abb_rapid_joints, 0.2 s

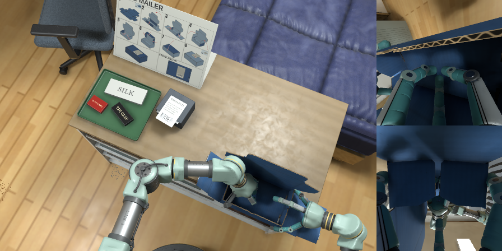R joints 44 40 -35 75 -94 97 14, 530 -174 807, -3 91 -41, -88 18 45, 142, tips 0 -95 137, 78 47 140, -60 35 148. L joints 74 15 -82 83 109 -77 12, 525 -70 762, -1 -47 -88, -30 84 -45, 11, tips 0 13 146, 12 -7 146, -12 -7 146. Torso joints 248. Base. Camera 260 64 2052, 30 15 -94, 43 -90 0
T_ROB_R: MoveAbsJ [44.2,40.2,-35.4,75.4,-93.9,97.2,13.7], vmax, fine, tool0;
T_ROB_R: g_MoveTo 142.1;
T_ROB_R: Set_thumb [0.0,-95.2,137.3];
T_ROB_R: Set_index [77.7,46.7,140.1];
T_ROB_R: Set_middle [-60.3,34.6,147.9];
T_ROB_L: MoveAbsJ [73.6,15.5,-82.4,82.7,108.6,-77.3,12.0], vmax, fine, tool0;
T_ROB_L: g_MoveTo 11.0;
T_ROB_L: Set_thumb [0.0,13.1,145.6];
T_ROB_L: Set_index [12.1,-6.9,146.2];
T_ROB_L: Set_middle [-11.8,-6.7,146.2];
Set_torso [247.8];
Set_base [0.0,0.0,0.0];

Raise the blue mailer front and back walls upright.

T_ROB_R: MoveAbsJ [44.6,39.5,-35.8,73.8,-93.6,97.8,12.7], vmax, fine, tool0;
T_ROB_R: Set_thumb [0.0,-95.3,135.5];
T_ROB_R: Set_index [77.7,44.7,142.1];
T_ROB_R: Set_middle [-66.8,38.9,146.5];
T_ROB_L: MoveAbsJ [72.7,15.3,-82.6,81.9,108.1,-76.9,11.3], vmax, fine, tool0;
T_ROB_L: g_MoveTo 23.7;
T_ROB_L: Set_thumb [0.0,31.1,152.6];
T_ROB_L: Set_index [12.4,-6.9,146.3];
T_ROB_L: Set_middle [-12.1,-6.8,146.3];
